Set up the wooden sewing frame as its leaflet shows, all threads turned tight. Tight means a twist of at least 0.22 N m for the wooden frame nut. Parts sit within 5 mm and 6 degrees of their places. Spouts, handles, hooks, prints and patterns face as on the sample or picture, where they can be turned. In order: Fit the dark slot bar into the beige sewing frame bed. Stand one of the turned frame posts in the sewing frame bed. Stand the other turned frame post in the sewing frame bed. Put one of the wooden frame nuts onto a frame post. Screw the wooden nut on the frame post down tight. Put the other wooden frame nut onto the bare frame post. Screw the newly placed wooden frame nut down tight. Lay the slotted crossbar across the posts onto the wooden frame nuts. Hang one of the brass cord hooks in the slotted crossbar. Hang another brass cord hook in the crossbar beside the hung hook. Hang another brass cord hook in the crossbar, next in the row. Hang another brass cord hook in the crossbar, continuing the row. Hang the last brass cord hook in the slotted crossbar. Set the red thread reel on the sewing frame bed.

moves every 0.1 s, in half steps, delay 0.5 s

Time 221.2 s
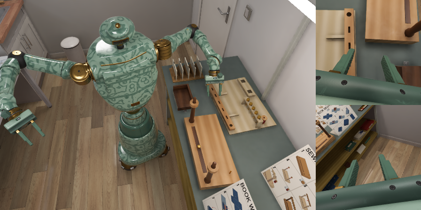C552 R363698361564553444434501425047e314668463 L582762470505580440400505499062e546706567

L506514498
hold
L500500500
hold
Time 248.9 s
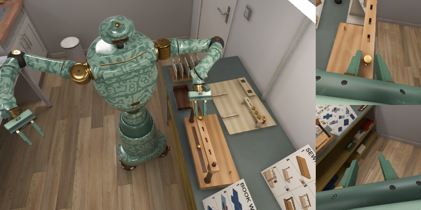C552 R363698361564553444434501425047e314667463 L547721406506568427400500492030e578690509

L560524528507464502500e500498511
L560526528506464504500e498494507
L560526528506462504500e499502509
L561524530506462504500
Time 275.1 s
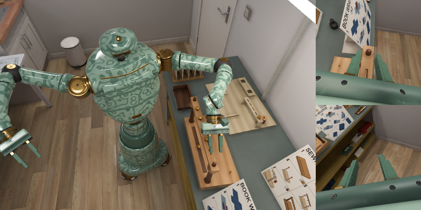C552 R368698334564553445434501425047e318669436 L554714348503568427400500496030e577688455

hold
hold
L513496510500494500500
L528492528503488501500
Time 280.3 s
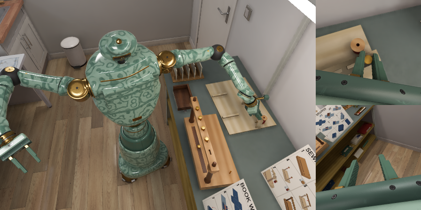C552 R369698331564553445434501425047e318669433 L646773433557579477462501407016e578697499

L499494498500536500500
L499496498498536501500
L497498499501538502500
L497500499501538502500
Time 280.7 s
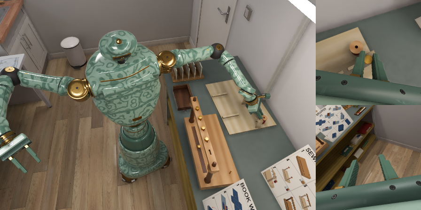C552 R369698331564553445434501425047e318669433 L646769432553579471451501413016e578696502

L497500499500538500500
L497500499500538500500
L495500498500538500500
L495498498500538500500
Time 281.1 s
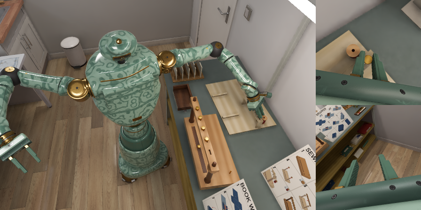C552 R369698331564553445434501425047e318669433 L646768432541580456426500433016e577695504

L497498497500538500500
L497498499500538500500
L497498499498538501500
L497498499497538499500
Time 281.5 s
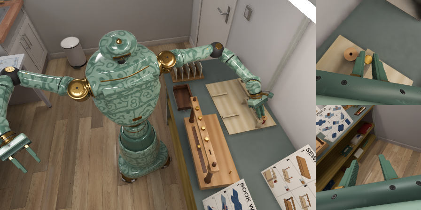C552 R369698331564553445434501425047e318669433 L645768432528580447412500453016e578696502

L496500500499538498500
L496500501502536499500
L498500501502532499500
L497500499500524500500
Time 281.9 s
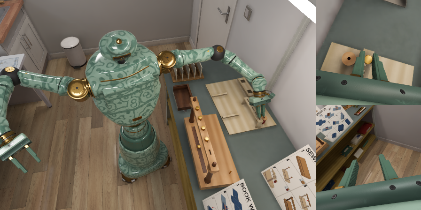C552 R369698331564553445434501425047e318669433 L645768431509579440401499483016e579699497

L497500499500514500500
L498498501500506500500
L498498501500502500500
hold
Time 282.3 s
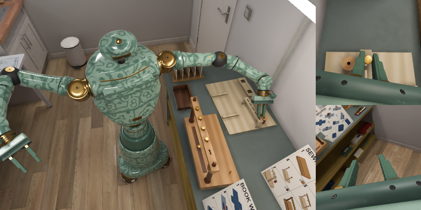C552 R369698331564553445434501425047e318669433 L644768431494579439400500509016e581703486

hold
L501484502
L501468502
L498458501
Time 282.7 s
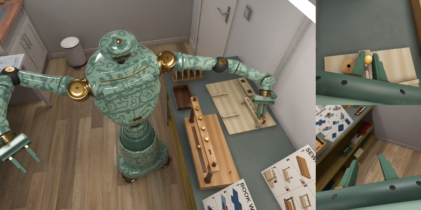C552 R369698331564553445434501425047e318669433 L644768431491579439401500513016e581705481

L497456499
L493454494
L484454487500502500500
L463452471
L444450455
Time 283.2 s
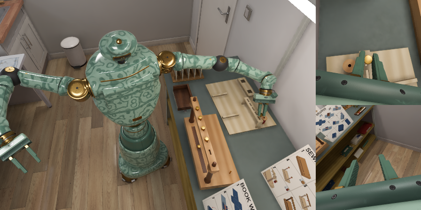C552 R369698331564553445434501425047e318669433 L644762431492579439401500513016e581702484

L432450447498502501500
L426454441
L425458439498504501500
L425460439
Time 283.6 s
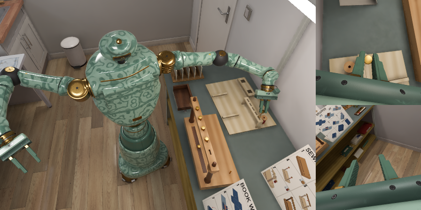C552 R369698331564553445434501425047e318669433 L641754429491579440401500514016e580697492

L422462438
L422462438501502502500
L423462440
L424462437498504501500
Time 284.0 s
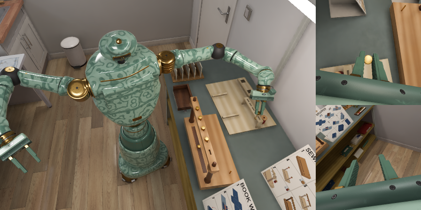C552 R369698331564553445434501425047e318669433 L624742415491579439401500515016e578694500

L424462437
Re500500500 L425462439e509490467
L423462440500502500500e508486460
L423462440e508488454
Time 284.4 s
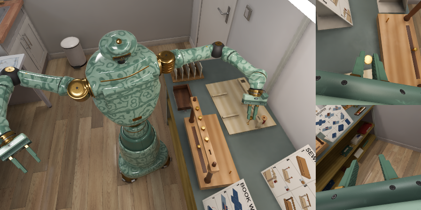C552 R369698331564553445434501425047e318669433 L607734402490579440401500517016e579693499

L425464439e508488448
L425462439498502501500
L425462439498504501500
L423462440
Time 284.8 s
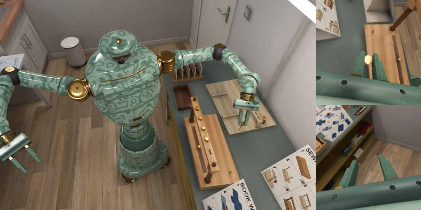C552 R369698331564553445434501425047e318668433 L592727389489579440402500518016e581691491

L422464438500502500500
L422468438
L428474442500502500500
L438484451
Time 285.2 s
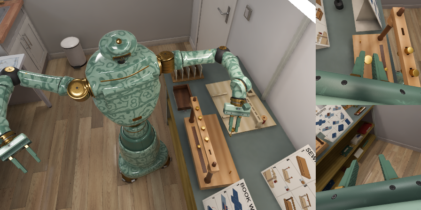C552 R369698331564553445434501425047e318668433 L573718374488579440402500520016e582689479

L457498465498502501500
L476510482e495494481
L492510495e498494494
hold
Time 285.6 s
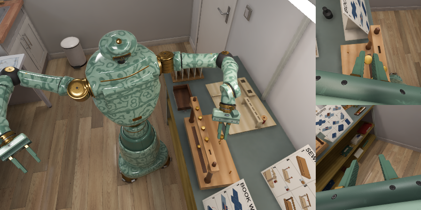C552 R369698331564553445434501425047e318668433 L556711361487579441402500521016e580685462

hold
hold
L501506502
L501514502500502500500
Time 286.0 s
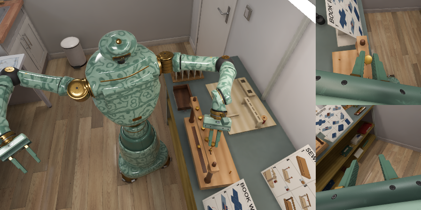C552 R369698331564553445434501425047e318669433 L550712356486579440402500522016e578683456

L501516502
L501514502
L501514502
L501512502
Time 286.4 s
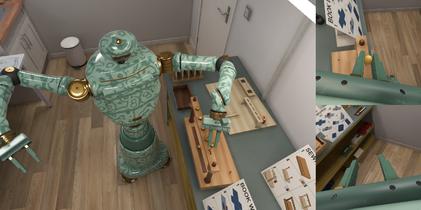C552 R368698331564553445434501425047e318669433 L550713356486579440403500522016e579684457

L500506500
hold
hold
hold
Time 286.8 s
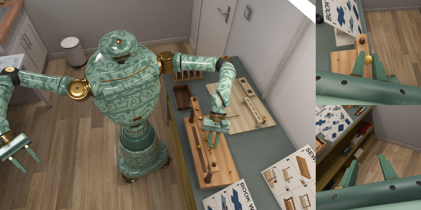C552 R369698331564553445434501425047e318669433 L550716356486579440403500523016e579685457

L501512502
L501528502
L501540502
L500542500
L498534501
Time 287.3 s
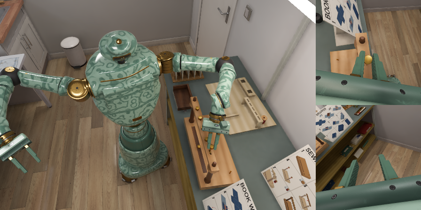C552 R369698331564553445434501425047e318669433 L550717356486579440403500523016e579686457

L499522503500500500513
L501512502
hold
hold
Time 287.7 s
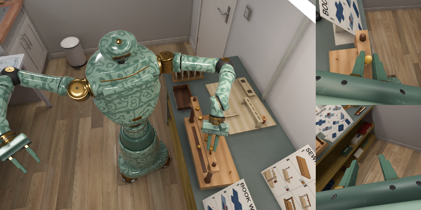C552 R369698331564553445434501425047e318669433 L550724356486579440403500523016e579689458

hold
hold
L500480504
L504462509500498500500
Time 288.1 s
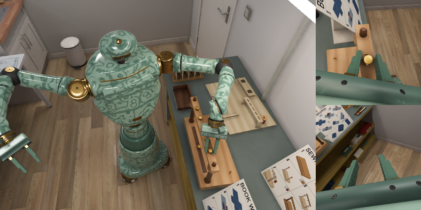C552 R369698331564553445434501425047e318669433 L550728356486579440403500523029e579690458

L516462519502490499500
L533474530504480500526
L550496541505472502500
L561516547506466500500
L569528551506464500500
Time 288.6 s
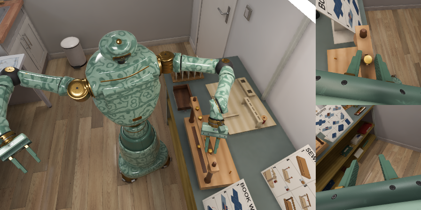C552 R369698331564553445434501425047e318669433 L551723357487579440402500521029e580689459

L571530552506464500500
L570534554507462502500
L570536554507462502500
L570538554507464502500
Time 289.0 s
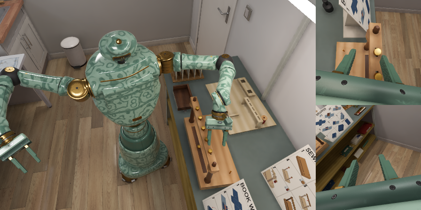C552 R369698331564553445434501424047e318669433 L563723366500581442400499499055e581688467

L570536554505464502500
L571536556505464502500
L571534556507464502500
L570534554507464502500
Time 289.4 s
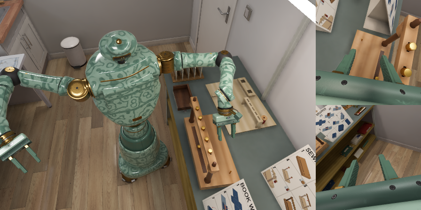C552 R369698331564553445434501424047e318669433 L579731378515584448404499471055e582690477

L570536554505464502500
L569536557505464502500
L569534557504464505500
L568536555504462505500
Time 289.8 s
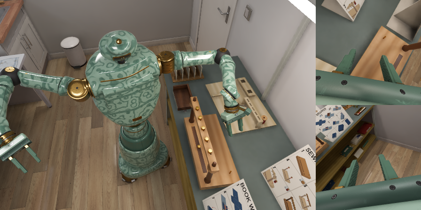C552 R369698331564553445434501424047e318669433 L594739390526587458416499445055e581692485

L568536555504462505500
L567534556504464505500
L567534556503464503500
L567534556503464503500
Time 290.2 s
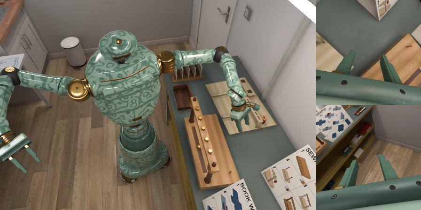C552 R369698331564553445434501425047e318669433 L610747402534589469435499424055e581694491

L567534556504464505500e502500493
L566534554502464506500e502498489
L566534554501464504500
L564536555501464504500
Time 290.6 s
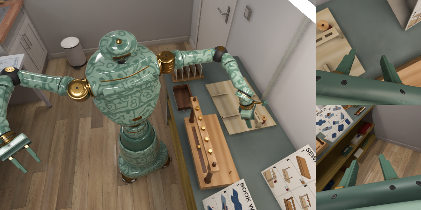C552 R369698331564553445434501425047e318669433 L625755415538591482459499409055e580695492

L561540553502464506500
L557542547502466506500
L549540539501470504500
L534536526501480502500
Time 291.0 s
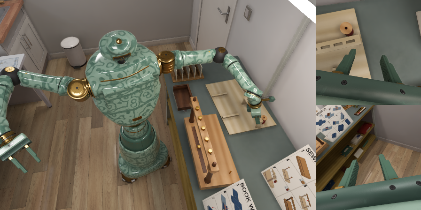C552 R369698331564553445434501425047e318669433 L640763427537593494485500401055e581696489

L518530512500488500500
L508516505
hold
L500498500500500500500
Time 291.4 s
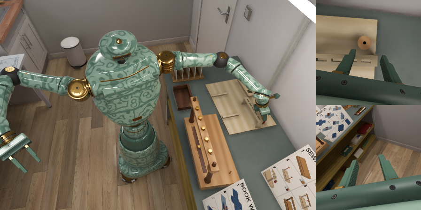C552 R369698331564553445434501425047e318669433 L652773436533594504510501401055e582699481

hold
hold
L502514499
L506528500
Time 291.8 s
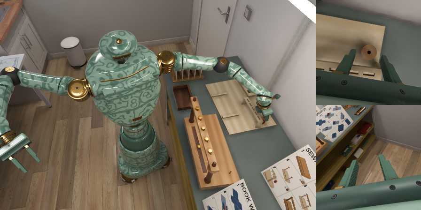C552 R369698331564553445434501425047e318669433 L654776437533594505514501401055e581702477

L508536499
L509538501
L507534502
L505526502
L505522502
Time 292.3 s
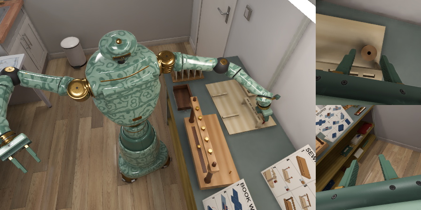C552 R368698331564553445434501425047e318669433 L654779437533594505514501401055e581704475

L504518500
L502512499
hold
hold
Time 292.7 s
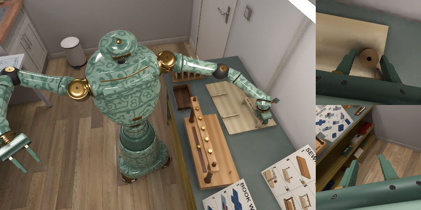C552 R369698331564553445434501425047e318669433 L656787438533594505514501401055e580709469

L500498500500500500469
hold
hold
hold
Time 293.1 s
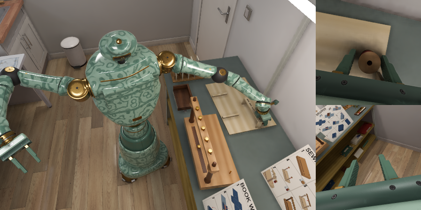C552 R369698331564553445434501425047e318669433 L657789438533594505514501401055e579711467

hold
hold
L498482501
L498464501
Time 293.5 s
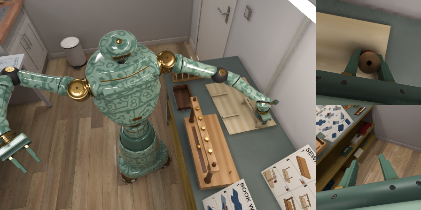C552 R369698331564553445434501425047e318669433 L657789437533594505514501401035e579711466

L501446502500506500500
L500430496500514500500
L499412486500522500500
L496406474500526500500
L491424450500530500500
L488450425500534500500
